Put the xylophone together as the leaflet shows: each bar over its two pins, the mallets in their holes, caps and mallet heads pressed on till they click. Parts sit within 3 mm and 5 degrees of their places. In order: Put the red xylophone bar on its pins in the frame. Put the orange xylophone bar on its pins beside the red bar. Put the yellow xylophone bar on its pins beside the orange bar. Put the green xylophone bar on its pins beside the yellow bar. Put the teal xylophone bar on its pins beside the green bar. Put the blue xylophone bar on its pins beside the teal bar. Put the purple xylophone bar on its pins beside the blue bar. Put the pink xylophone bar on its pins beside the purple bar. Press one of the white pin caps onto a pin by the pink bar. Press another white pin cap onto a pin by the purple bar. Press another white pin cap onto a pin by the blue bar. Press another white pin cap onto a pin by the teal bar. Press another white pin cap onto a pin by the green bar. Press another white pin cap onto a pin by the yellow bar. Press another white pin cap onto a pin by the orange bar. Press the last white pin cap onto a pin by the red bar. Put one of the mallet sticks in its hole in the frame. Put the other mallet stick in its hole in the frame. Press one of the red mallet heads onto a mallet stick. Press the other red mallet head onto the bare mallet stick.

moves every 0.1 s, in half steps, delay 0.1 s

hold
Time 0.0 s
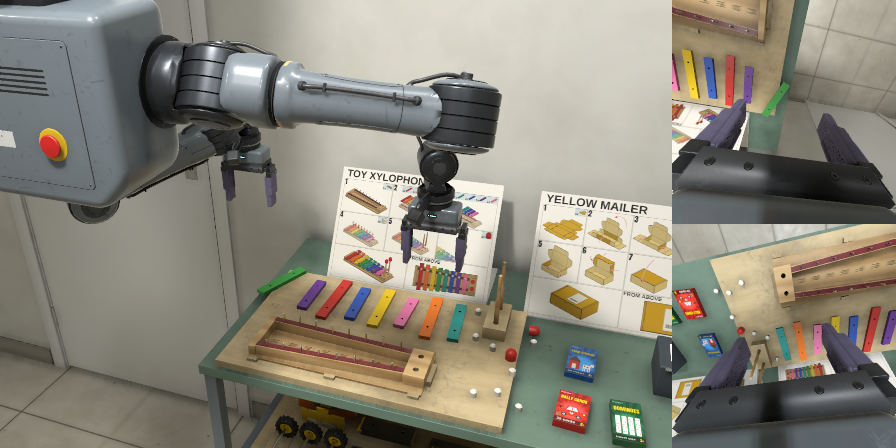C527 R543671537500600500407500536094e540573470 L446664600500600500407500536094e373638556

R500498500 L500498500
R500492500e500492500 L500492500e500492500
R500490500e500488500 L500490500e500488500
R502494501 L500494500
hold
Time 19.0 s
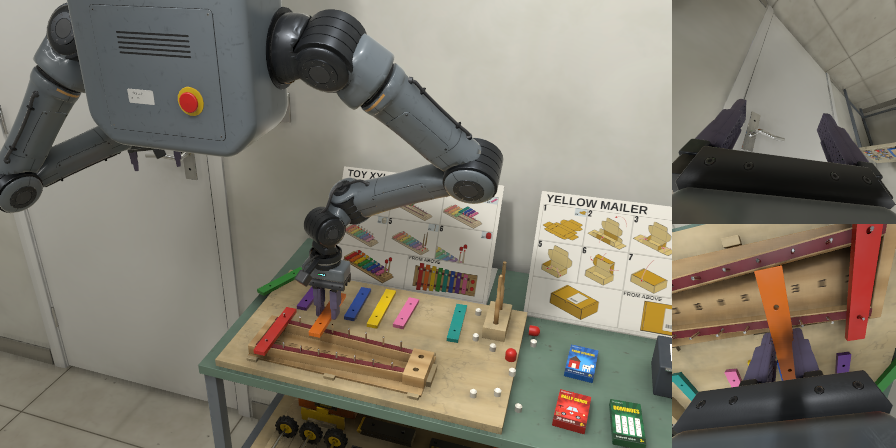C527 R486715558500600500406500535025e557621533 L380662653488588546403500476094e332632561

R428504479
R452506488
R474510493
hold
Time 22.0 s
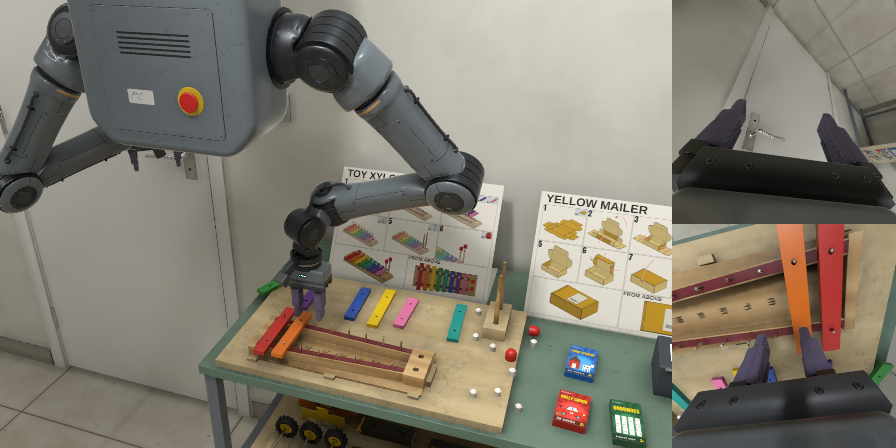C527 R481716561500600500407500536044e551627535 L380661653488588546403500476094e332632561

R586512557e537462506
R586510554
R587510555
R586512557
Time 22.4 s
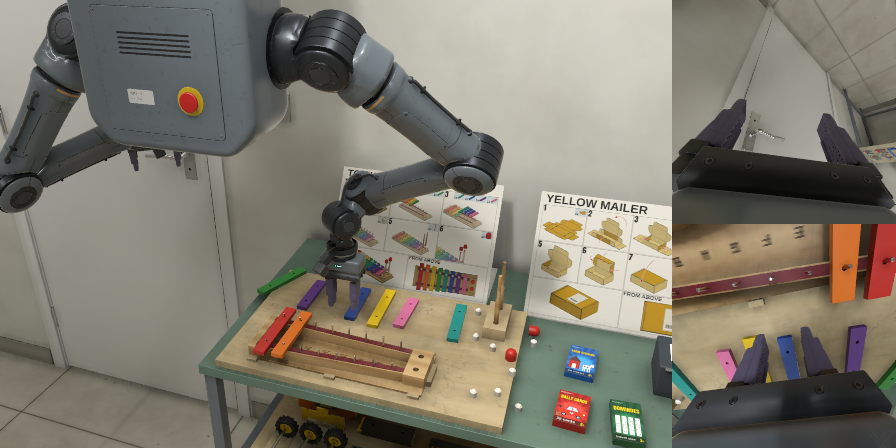C527 R500719574500600500407500536044e559618537 L380661653488588546403500476094e332632561

R583512557
R573514548500498500500
R558516537
R537518522
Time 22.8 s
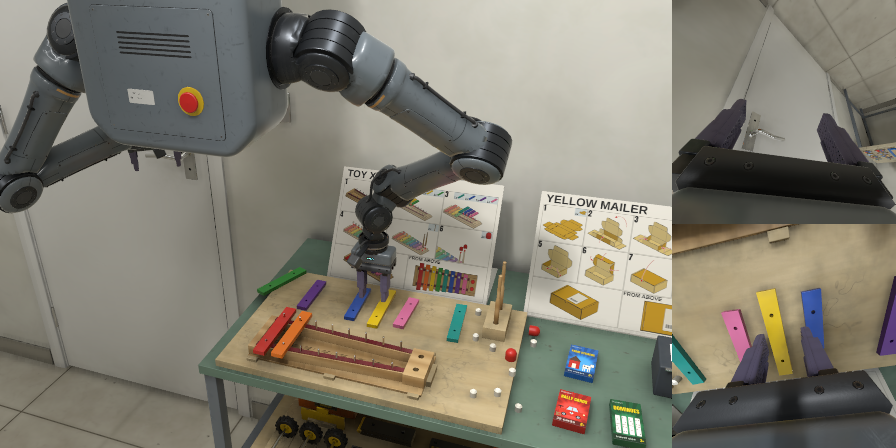C527 R517722586500600500406500535044e562614538 L380661653488588546403500476094e332632561

R516516512e501498508
R506510505
hold
hold
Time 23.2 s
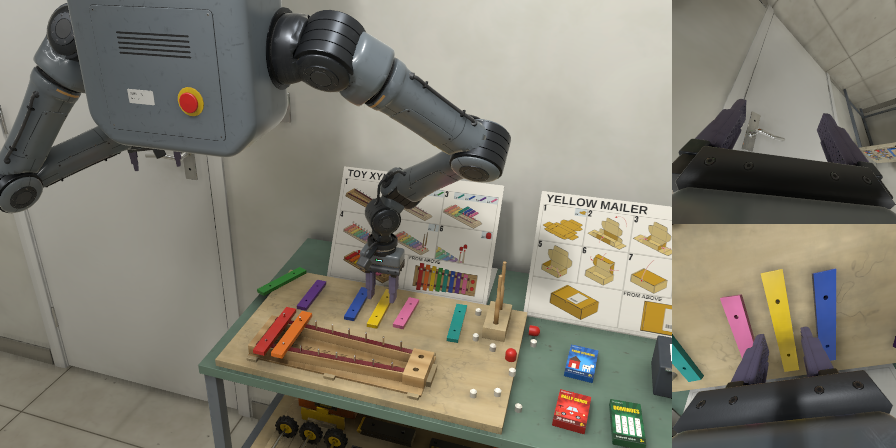C527 R521724588500600500406500535044e562613540 L380661653488588546403500476094e332632561

hold
hold
hold
R498500499
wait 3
R500516500
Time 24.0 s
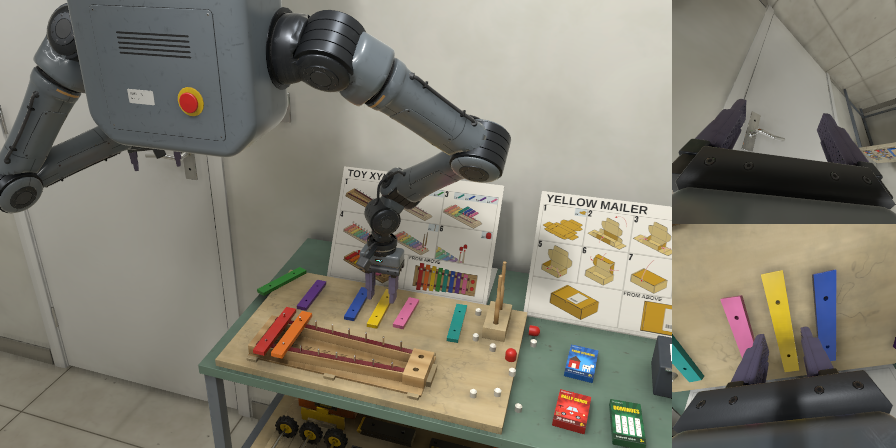C527 R521724588500600500406500535044e562613540 L380661653488588546403500476094e332632561

R501532498
R498534499
R500528500
R502516501
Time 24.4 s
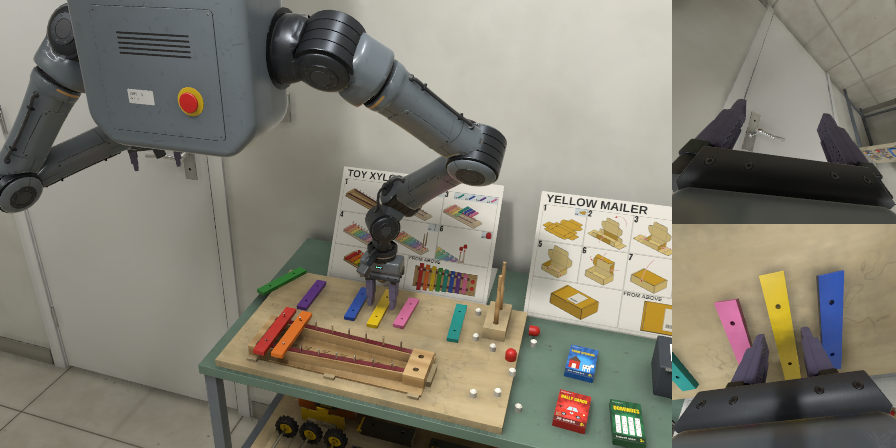C527 R521730588500600500406500535044e560616541 L380661653488588546403500476094e332632561

hold
hold
R498500499500500500460
R498500499500500500460
R500500500500500500460
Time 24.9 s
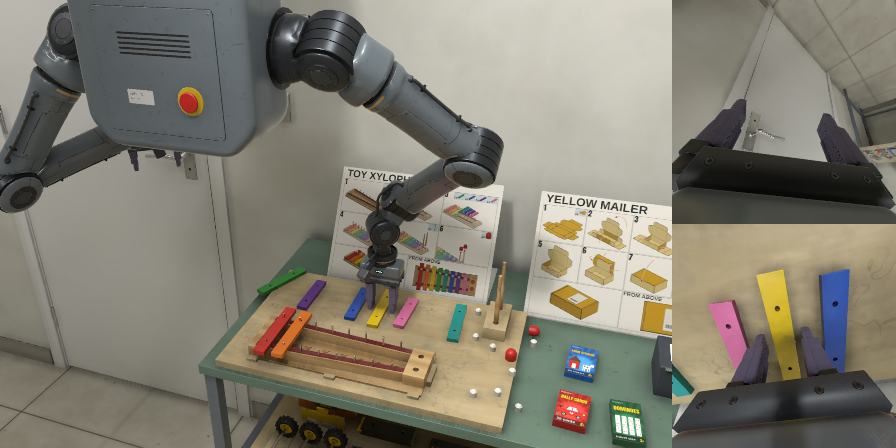C527 R521732588500600500406500535044e560617541 L380661653488588546403500476094e332632561

hold
R500500500500500500468
hold
hold
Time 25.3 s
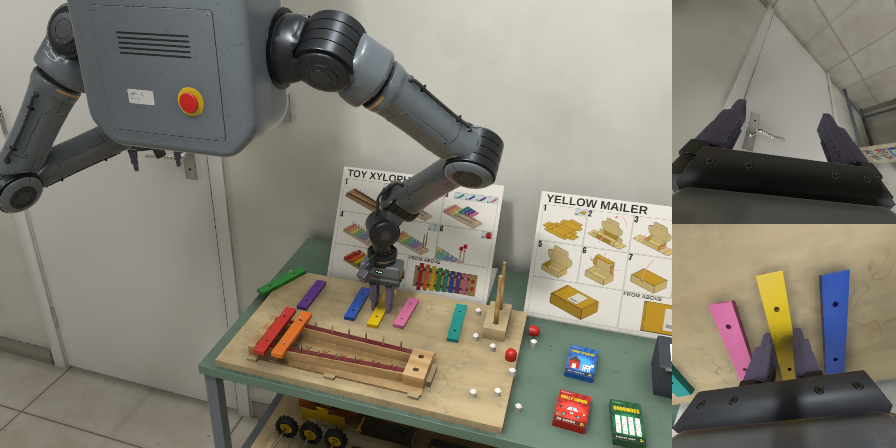C527 R521732588500600500406500535025e560617541 L380661653488588546403500476094e332633561

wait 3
R500486500
R498470499
R492446493
R482430484e523472489
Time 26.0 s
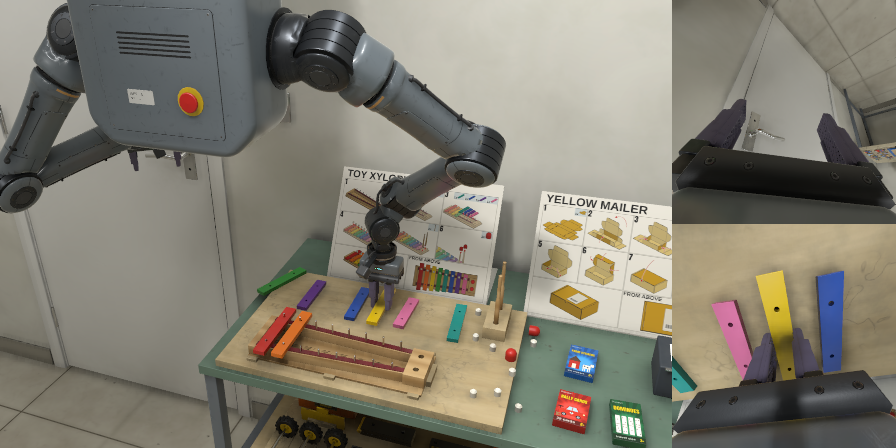C527 R521729587500600500406500535025e561615540 L380661653488588546403500476094e332633561

R459442464e516482485
R437464445e503500481
R423484433e495512482
R423494433e488520484
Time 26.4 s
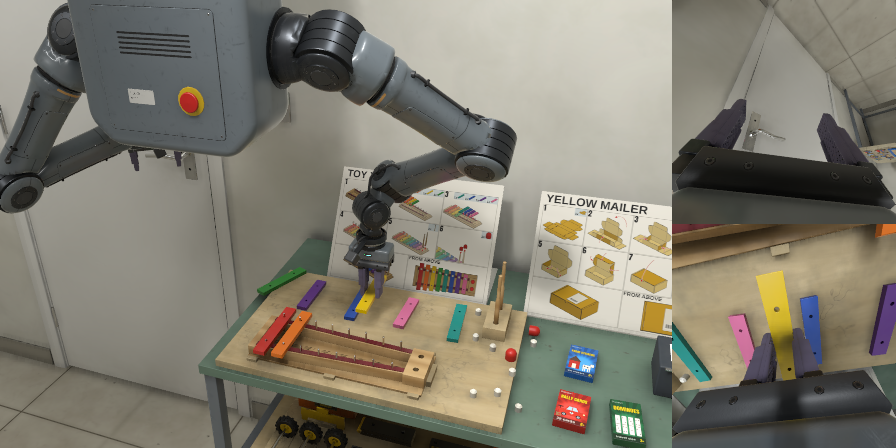C527 R512717580500600500406500535025e564612537 L380661653488588546403500476094e332632561

R423498433e482526484
R422498432e481528486
R422498432e476530487
R423498436e474532488
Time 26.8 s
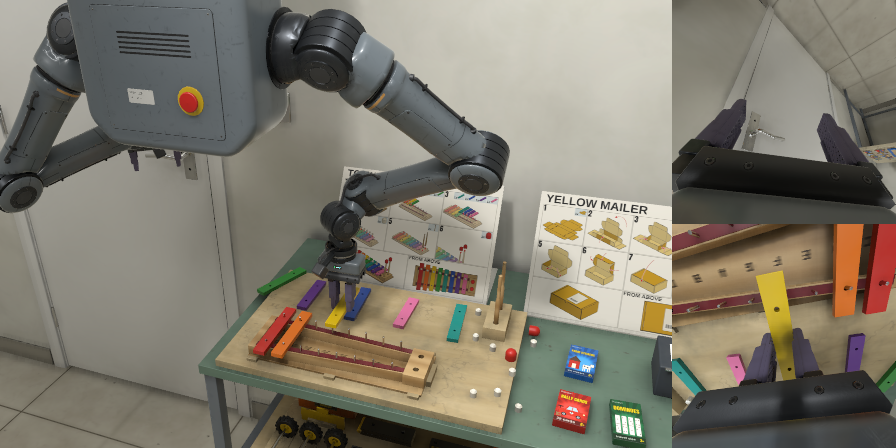C527 R495716564500600500406500535025e560617533 L380661653488588546403500476094e332632561

R435500443e475528489
R447502454e479524490
R465506470e486516495
R480510483
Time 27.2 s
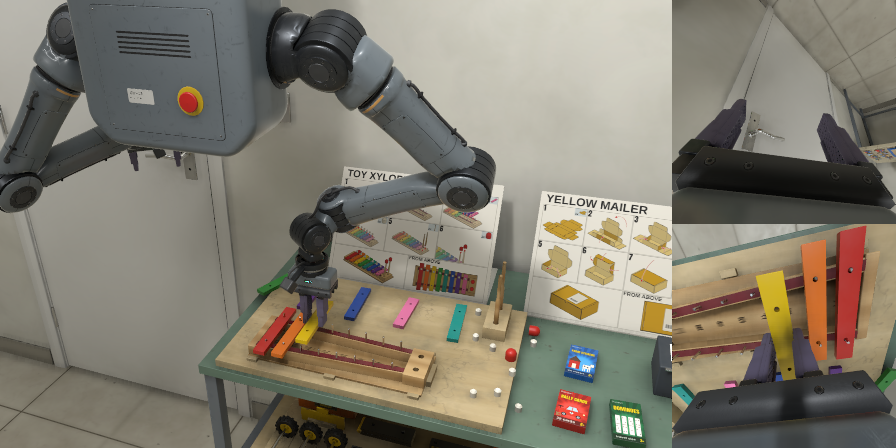C527 R481716552500600500406500535025e554624531 L380661653488588546403500476094e332632561

R492506493
hold
hold
hold
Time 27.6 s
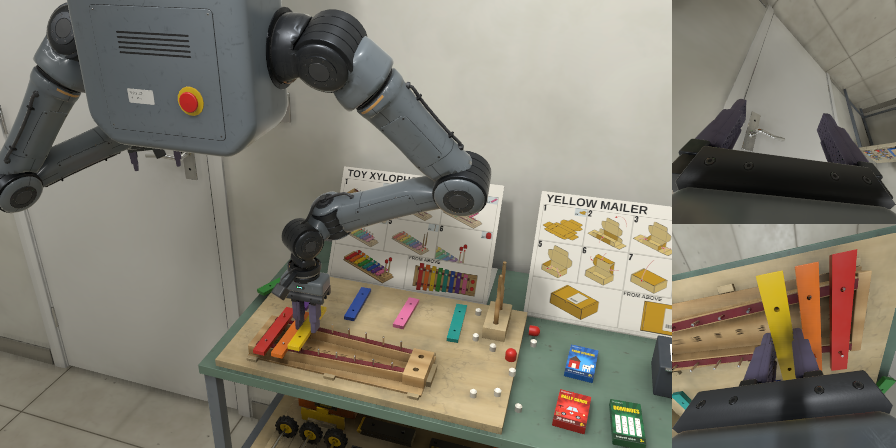C527 R478717549500600500406500535025e553625531 L380661653488588546403500476094e332632561

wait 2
R502502501
R502506501500502500500
R502512501
R500516500
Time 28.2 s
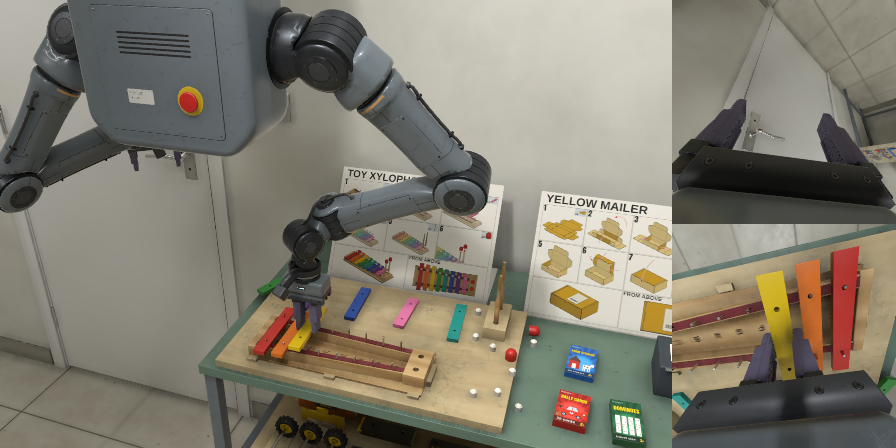C527 R479718550500600500407500536025e553625531 L380661653488588546403500476094e332632561

R499520502
R500522500
R500520500
R501516498
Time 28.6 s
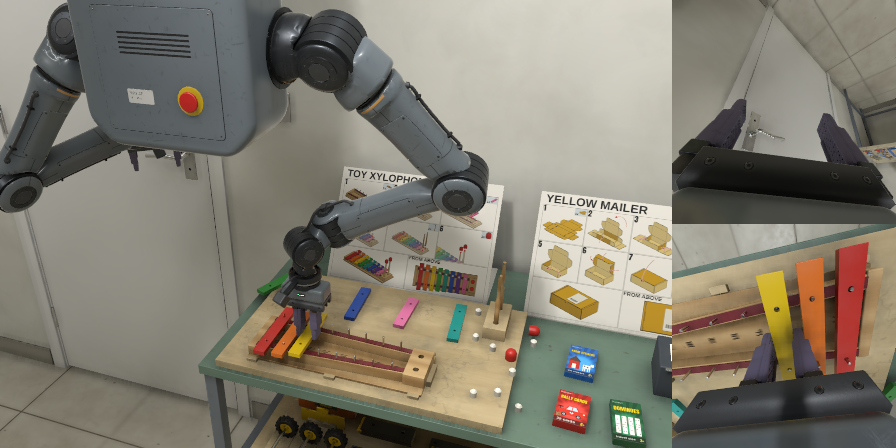C527 R479722550500600500407500536025e553625531 L380661653488588546403500476094e332632561

R500510500
hold
hold
R500502500500500500510
R500502500500500500506
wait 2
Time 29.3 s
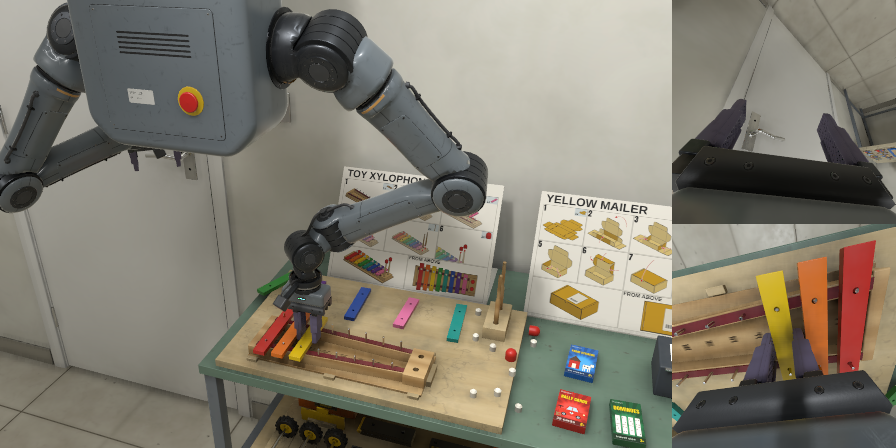C527 R479724550500600500407500536025e552626532 L380661653488588546403500476094e332632561

hold
hold
R500496500
R500486500
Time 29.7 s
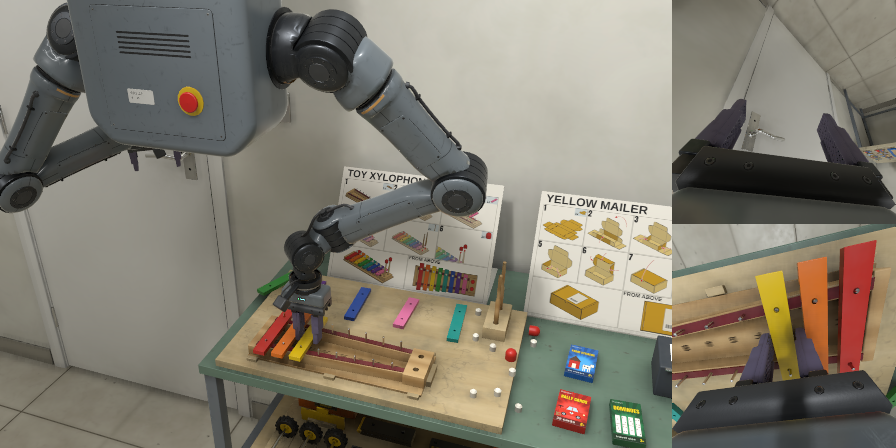C527 R479724550500600500407500536031e552626532 L380661653488588546403500476094e332632561

R499474504500500500513
R492464527500504500500e490508505
R484462558500510500500e471524517
R477476584500514500500e454536534
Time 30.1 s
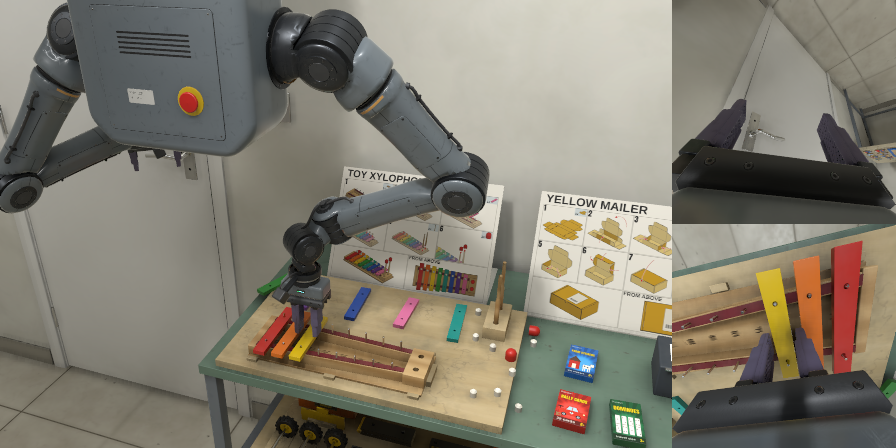C527 R478719552500600500407500537031e552626531 L380662653488588546403500476094e332632561

R475498595500516500500e444536549
R473508601501516498500e441530558 L500500500
R473508601500516500500e442524561
R473508601500516500500e445516563
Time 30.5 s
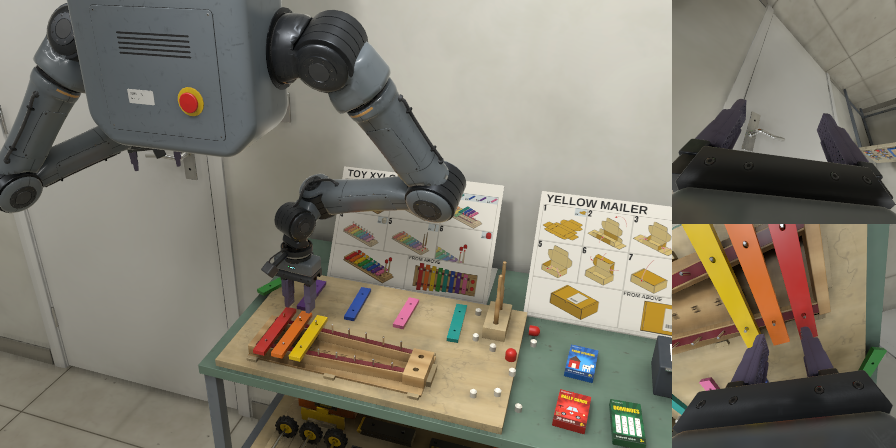C527 R472717572500600500412500548044e541633541 L380661653488588546403500476094e332632561

R474510600500516500500
R474508600500518500500
R474508600500518500500
R474508600501516498500
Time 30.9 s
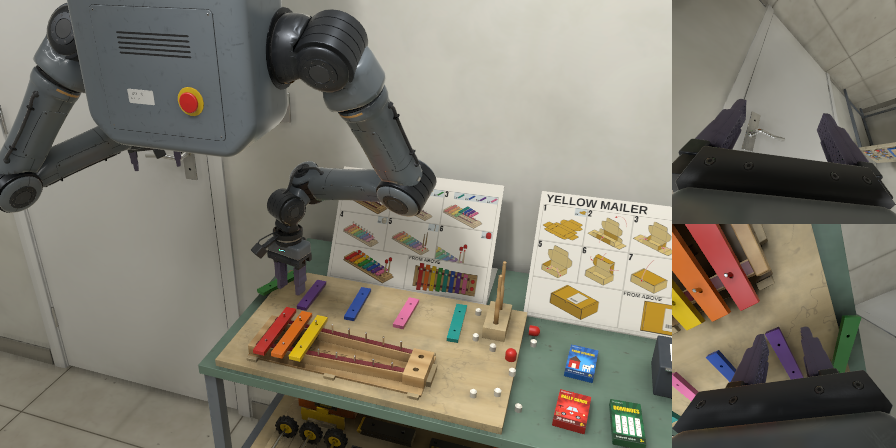C527 R466719594500600500419500559044e528636554 L380661653488588546403500476094e332632561

R474510597501516498500
R477512584500514500500
R483514568500512500500e462484546
R490516542
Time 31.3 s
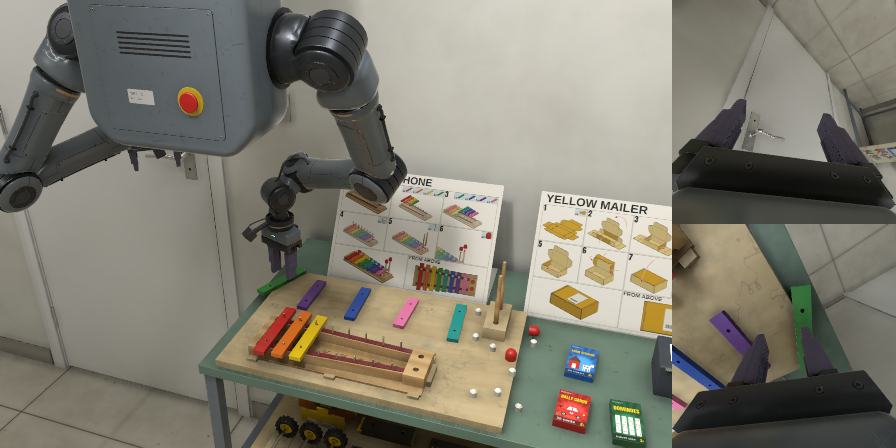C527 R460721615500600499427501568044e516634567 L380661653488588546403500476094e332632561

R494514522503502500500
R499510507
hold
hold
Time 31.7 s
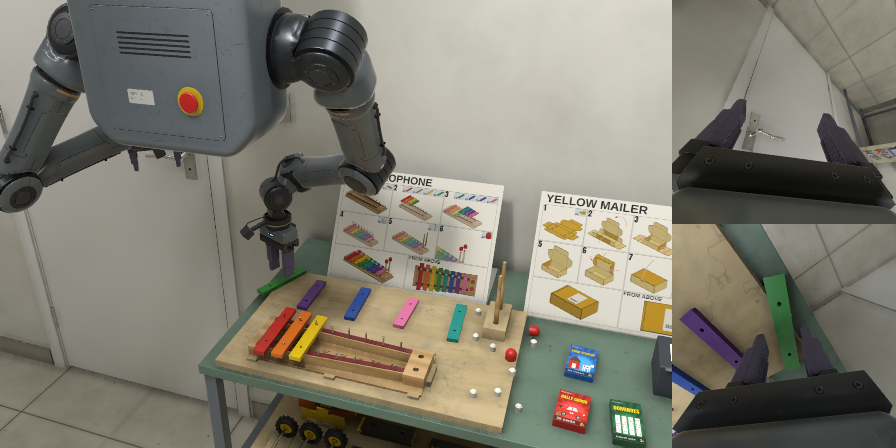C527 R459724621500600500429500570044e512633571 L380662653488588546403500476094e332632561

hold
R498516499
R497532500
R497534500
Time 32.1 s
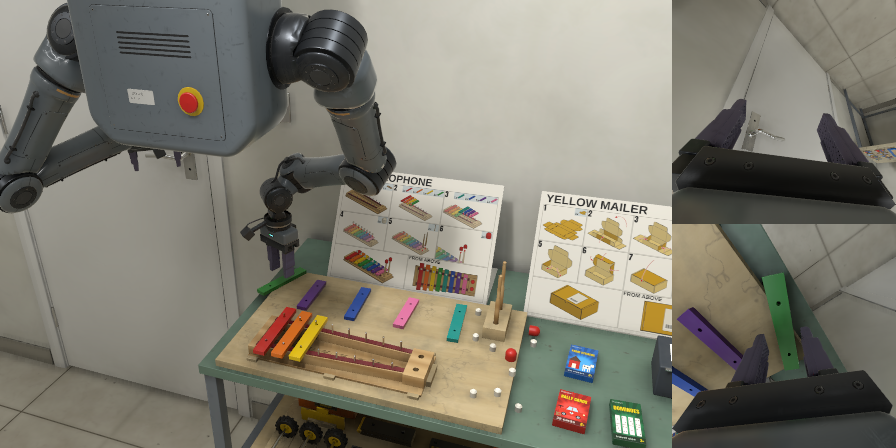C527 R459726621500600500429500570044e512633571 L380662653488588546403500476094e332632561

R499528502
R500516500
hold
R500500500
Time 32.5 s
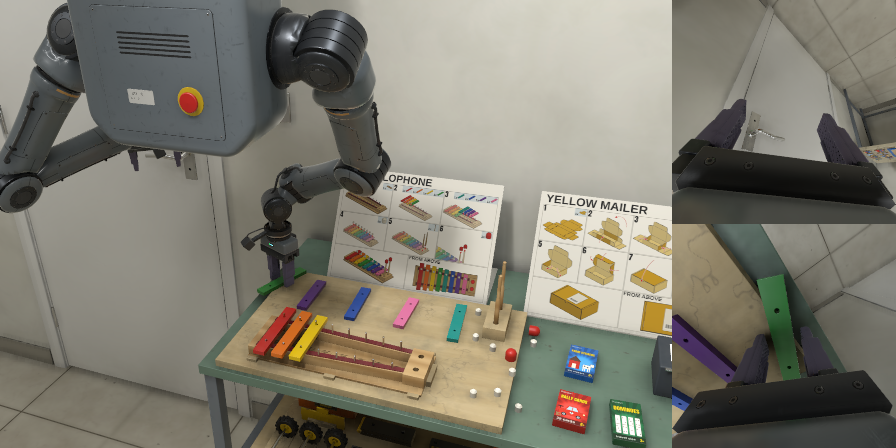C527 R458732621500600500429500570044e509633572 L380662653488588546403500476094e332632561

R500500500500500500460
R500500500500500500460
R500500500500500500460
hold
R500500500500500500460
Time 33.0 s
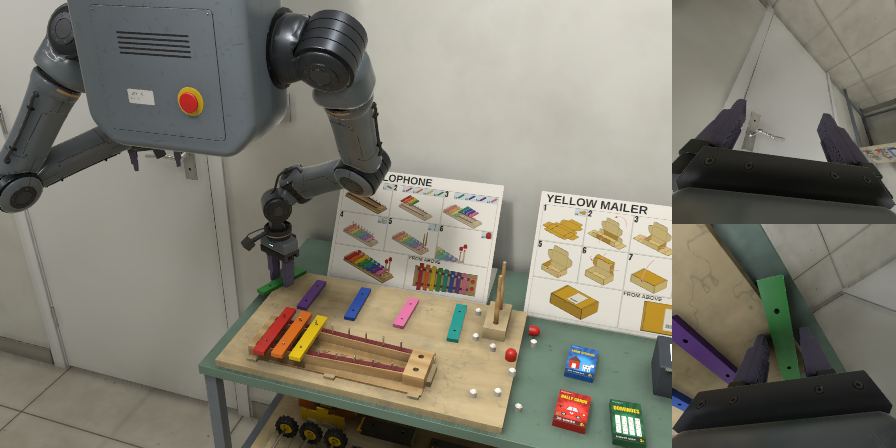C527 R458732621500600500429500570034e509633571 L380662653488588546403500476094e332632561

hold
hold
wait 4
R500486500
R501470498
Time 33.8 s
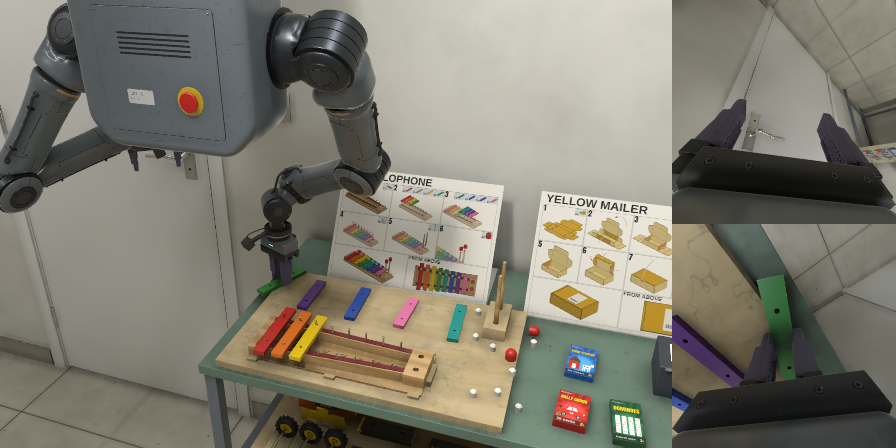C527 R458732621500600500429500570025e509633571 L380662653488588546403500476094e332632561

R504448490
R508432473e524512470
R522442445497492500500e534518452
R532464421497486500500
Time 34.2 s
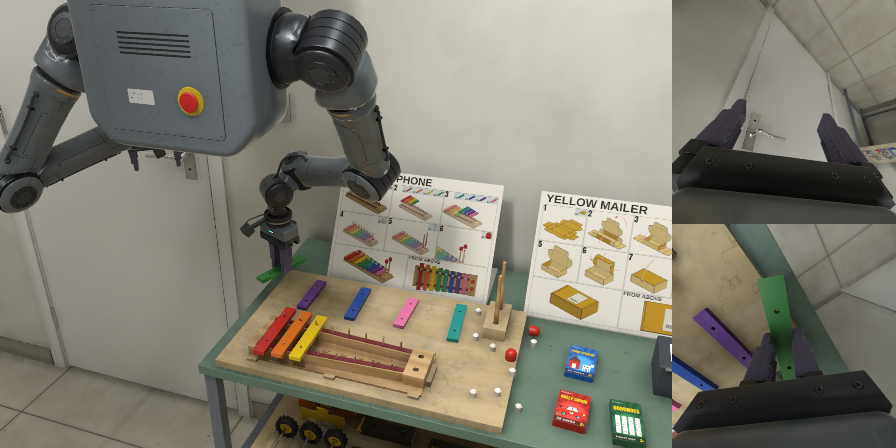C527 R460719617500600501428499570025e514634568 L380661653488588546403500476094e332632561

R536484407498484499500
R537496403500484500500
R536500401500484500500
R536500401498484499500
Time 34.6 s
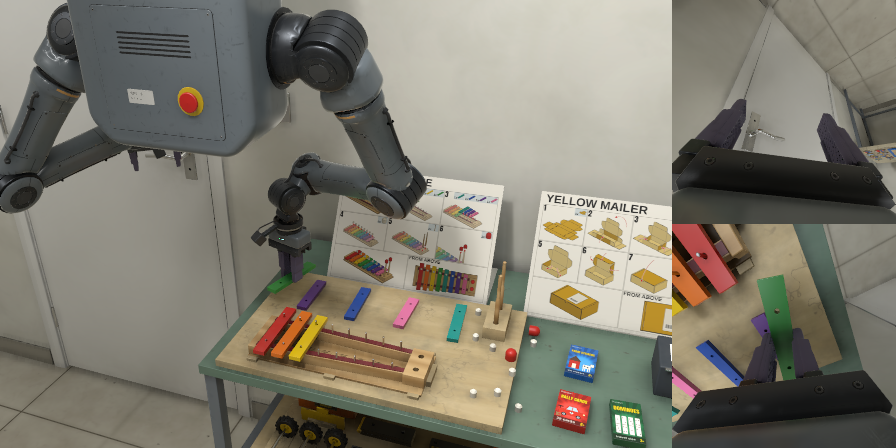C527 R468716597500600501420499560025e525637554 L380662653489588546403500476094e332633561

R536500401498484499500
R535498403499486502500e564480433
R537498403499484502500e565470435
R539498404500484500500e564464433
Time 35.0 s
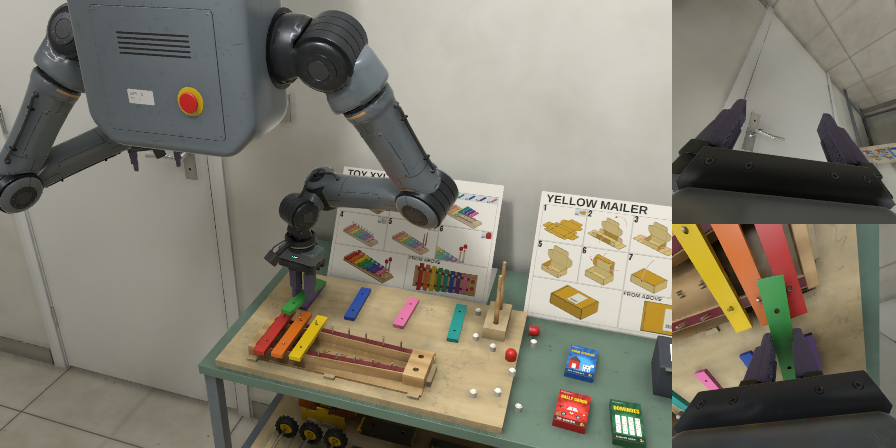C527 R476715575500600500414500550025e538635538 L380662653489588546403500476094e332633561

R535500403500486500500e562456435
R535500406500486500500
R531500419500486500500
R525504435500488500500
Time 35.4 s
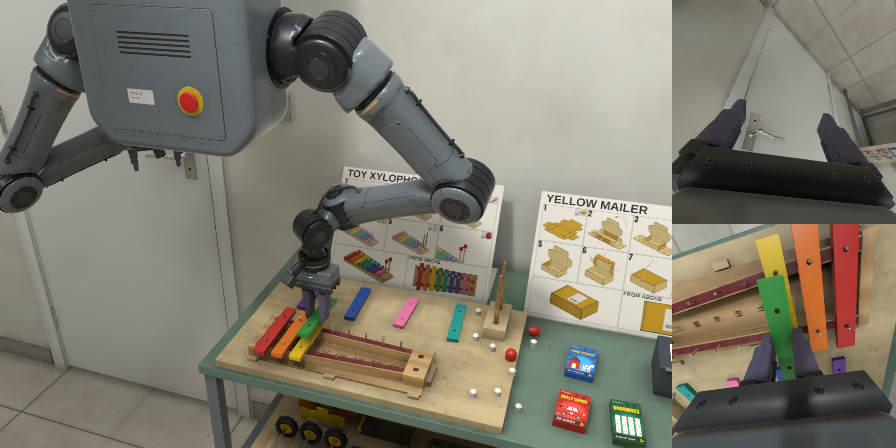C527 R485715554501600500408501540025e553626524 L380662653489588546403500476094e332632560

R514508457500492500500
R508510475
hold
hold
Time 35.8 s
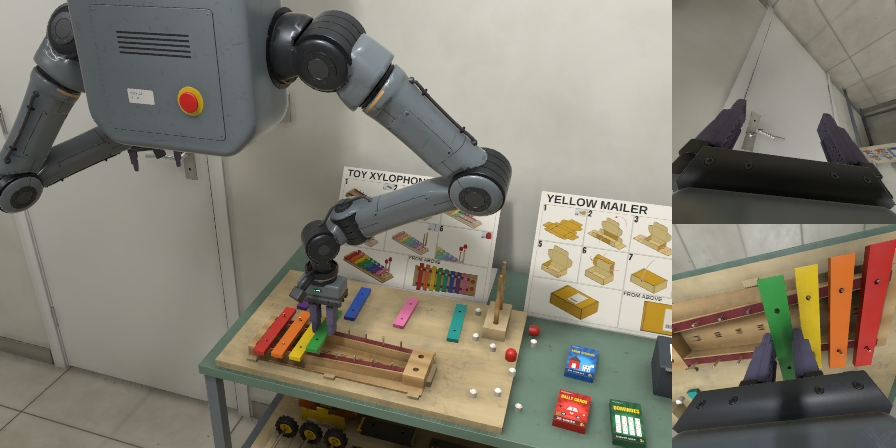C527 R488717546501600500407501536025e559619519 L380662653488588546403500476094e332632561

R500500500
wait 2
R502502501
R502504501
R502510501
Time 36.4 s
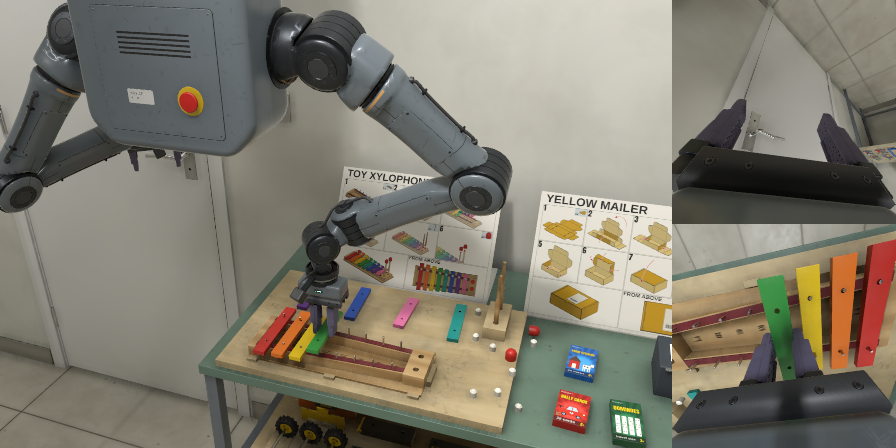C527 R488717546501600500407501536025e559619519 L380662653488588546403500476094e332632561

R500516500
R500522500
R500522500
R500520500
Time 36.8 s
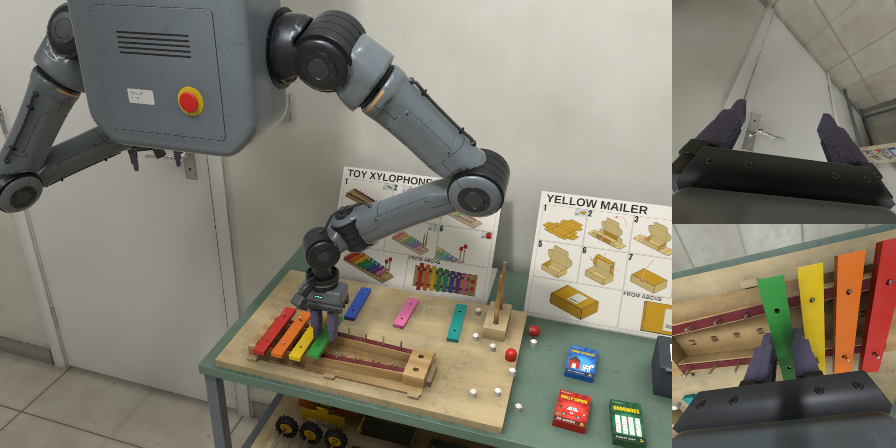C527 R488721546501600500407501536025e558620519 L380662653488588546403500476094e332632561

R500516500
R500510500
hold
hold
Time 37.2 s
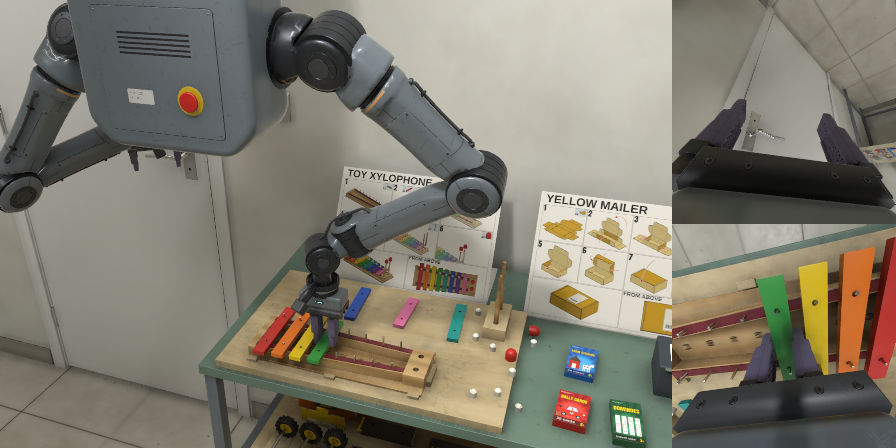C527 R488724546501600500407501536025e557621520 L380662653488588546403500476094e332632561

R500502500499500502510
R500502500500500500506
R500502500500500500500
hold
hold
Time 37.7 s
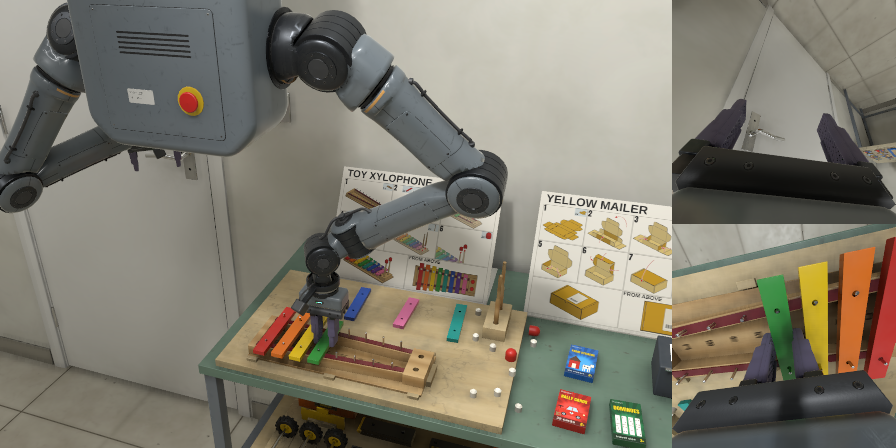C527 R488724546500600500407500536030e557621520 L380662653488588546403500476094e332632561

hold
R500492500
R500478500
R519466506500500500513e518480497
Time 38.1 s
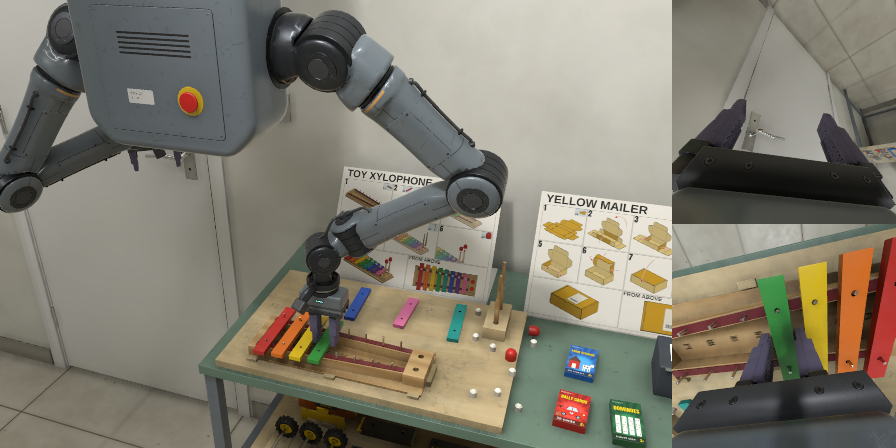C527 R488723546500600500407500536031e558620520 L380662653488588546403500476094e332632561

R551460515e532462496
R580470527500498500500
R596490530
R601504533500498500500
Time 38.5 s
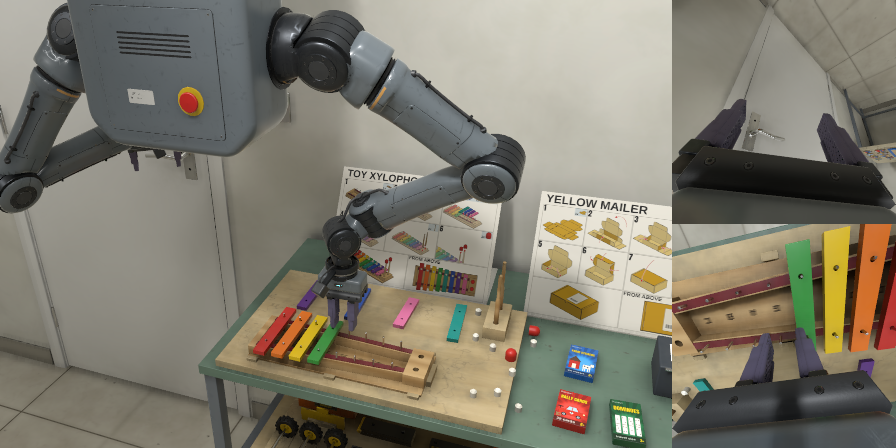C527 R501716550500600500406500535032e564613518 L380662653489588546403500476094e332632561

R603510531
R604510533500498500500
R604510533
R606508534500498500500
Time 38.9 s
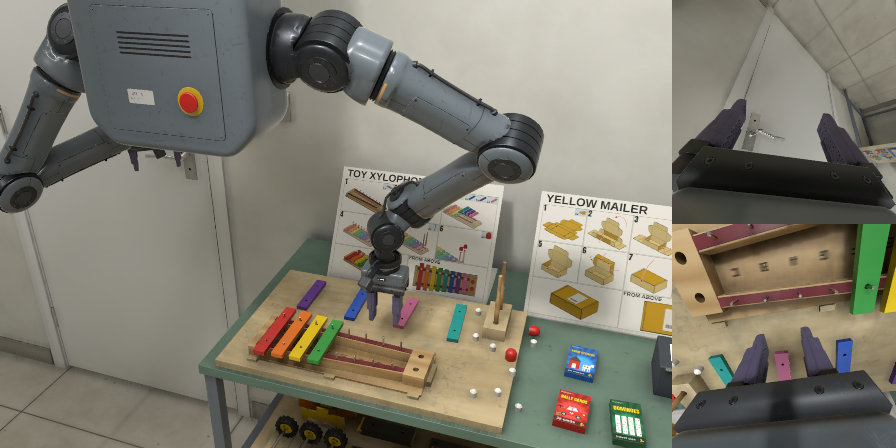C527 R523718558500600500406500534044e570603516 L380662653488588546403500476094e332632561

R604508533
R604510533500498500500e511480512
R603510534
R597510532501498498500
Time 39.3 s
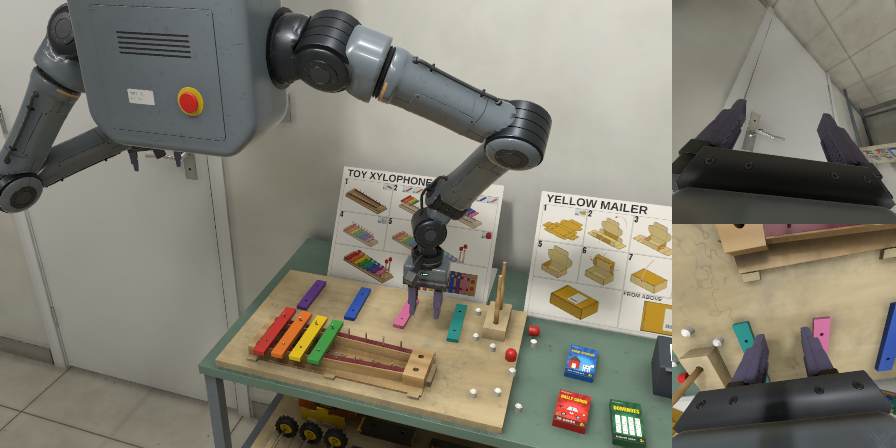C527 R547720565500600500405500532044e572598517 L380662653488588546403500476094e332632561

R582514524
R559516520500498500500
R533516513
R514514505
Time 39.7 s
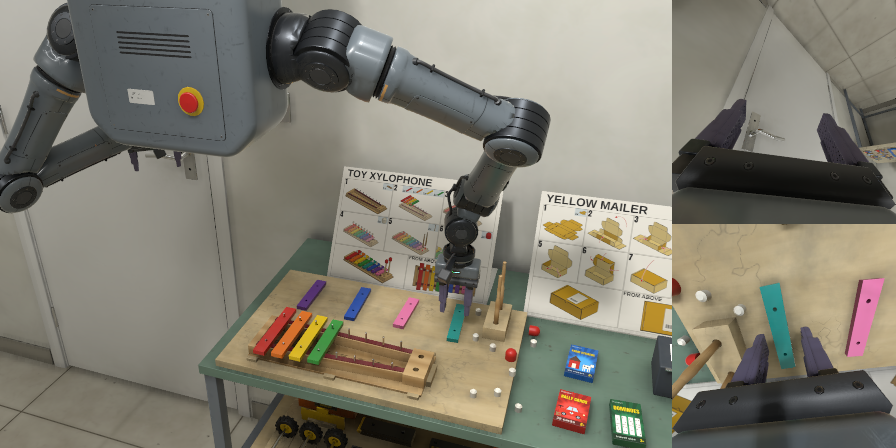C527 R563723571500600500405500531044e573598521 L380662653488588546403500476094e332632561

R506508500
hold
hold
hold
R499516502
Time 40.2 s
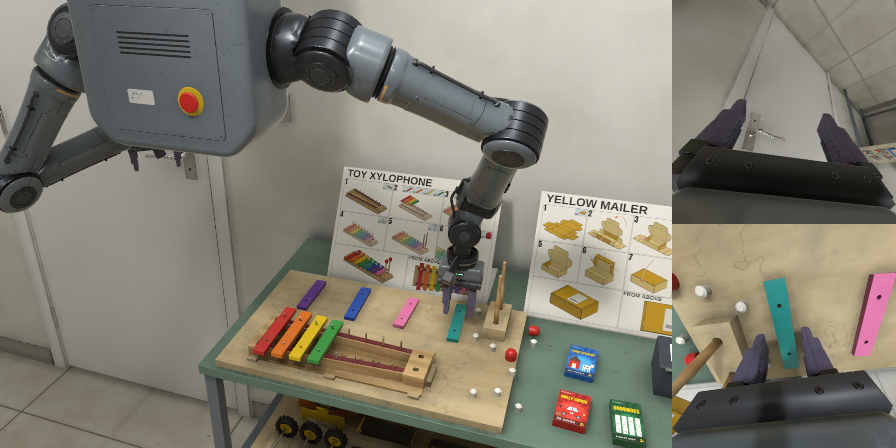C527 R564724571500600500405500531044e572599522 L380662653488588546403500476094e332632561

R497530503
R496534502
R500530500
R501518498
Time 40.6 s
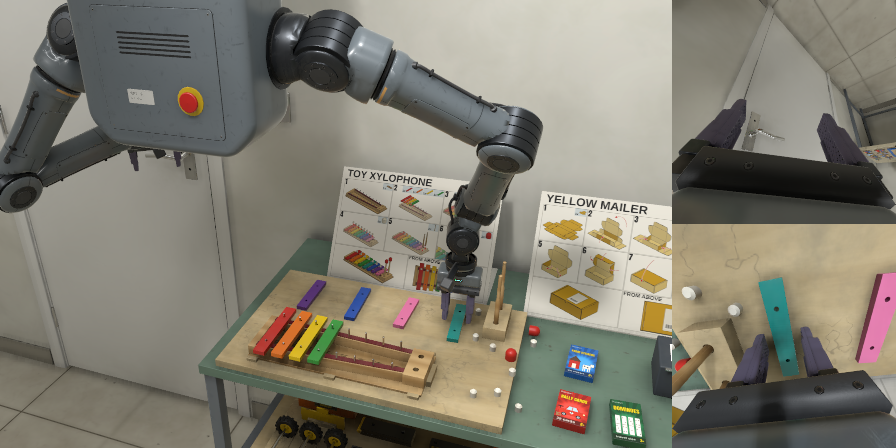C527 R563730572500600500405500531044e570603524 L380661653488588546403500476094e332632561

hold
hold
R502500501500500500460
R500500500500500500460
R500500500500500500460
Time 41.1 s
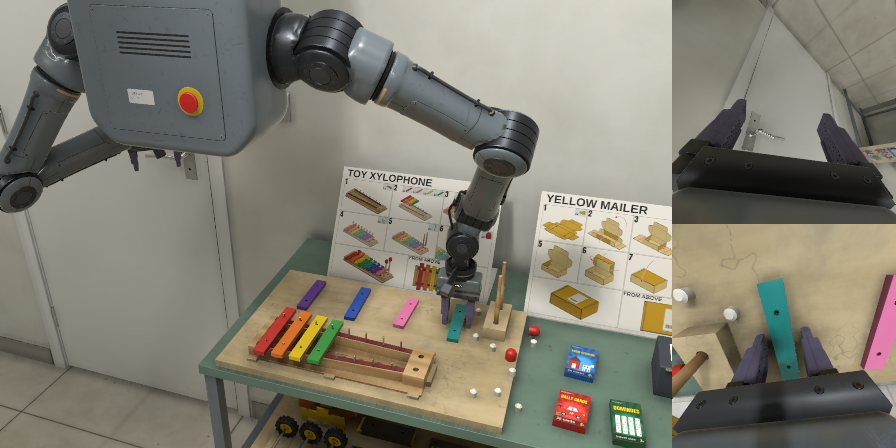C527 R563732572500600500405500531044e570604524 L380662653488588546403500476094e332632561

hold
R500500500500500500472
hold
hold
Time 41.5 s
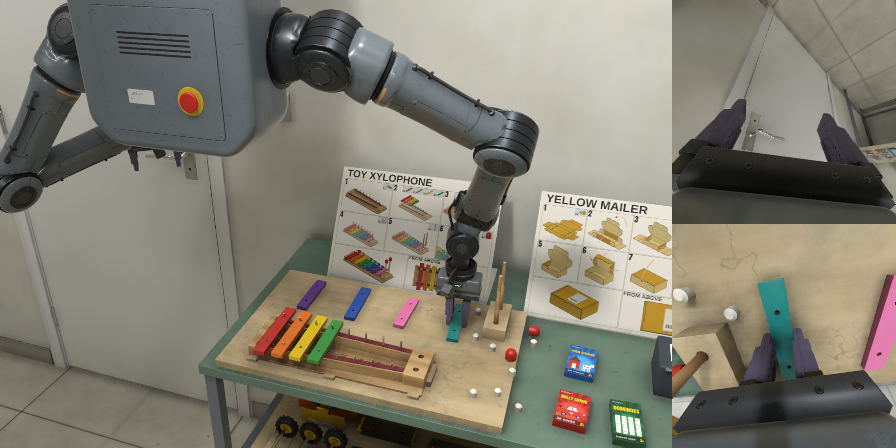C527 R563732572500600500405500531025e570604524 L380662653488588546403500476094e332632561

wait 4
R500486500
R496470499
R479452490
R455444479
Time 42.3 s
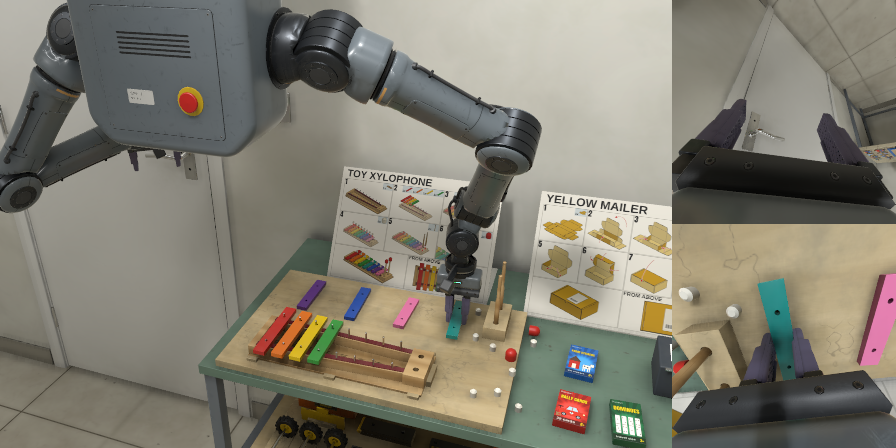C527 R563729572500600500405500531025e571602523 L380662653488588546403500476094e332632561

R429456469500502500500
R413474463
R404484458500502500500e501496487
R402484460
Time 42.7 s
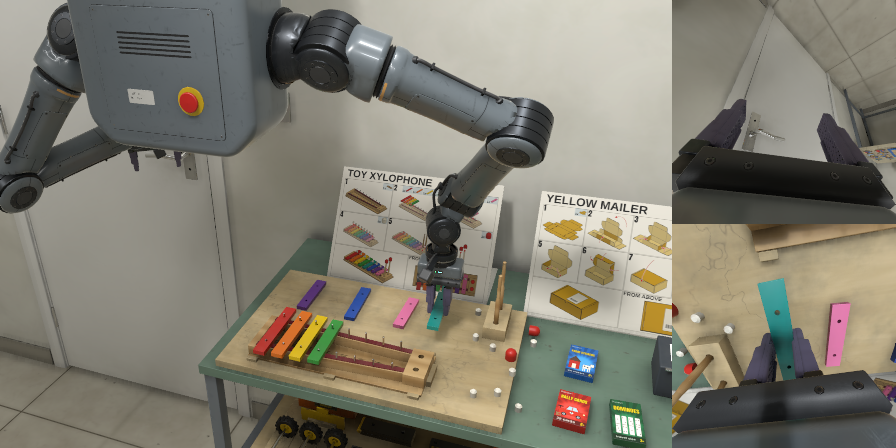C527 R546719564500600500405500532025e573596516 L380662653488588546403500476094e332633561

R404484461499502502500
R404486458499502502500
R404488458500502500500
R404488458500502500500
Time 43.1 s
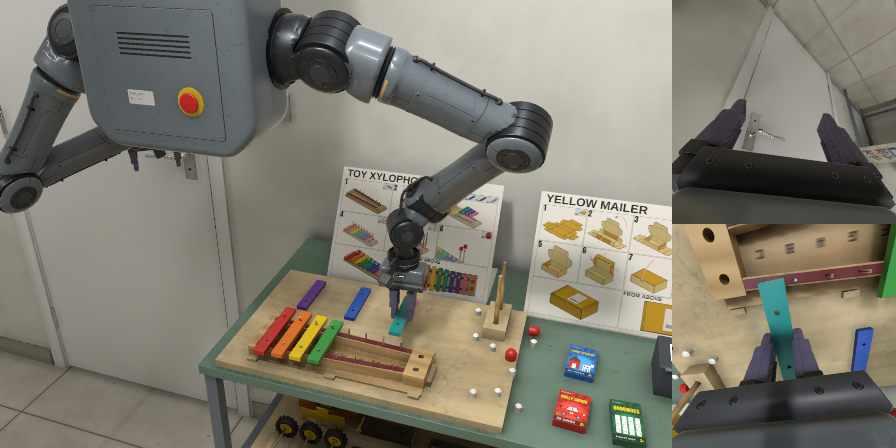C527 R528716556500600500406500533025e572598514 L380661653488588546403500476094e332633561

R402486460500502500500
R404488461500502500500
R418500466500502500500
R437512472
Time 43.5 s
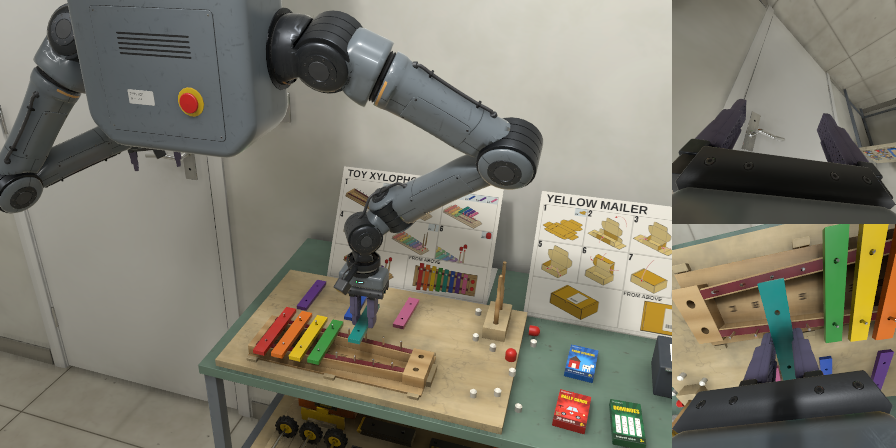C527 R506713546500600500406500535025e568605513 L380662653488588546403500476094e332633561

R462520483e486522507
R484520494
R497512500
hold
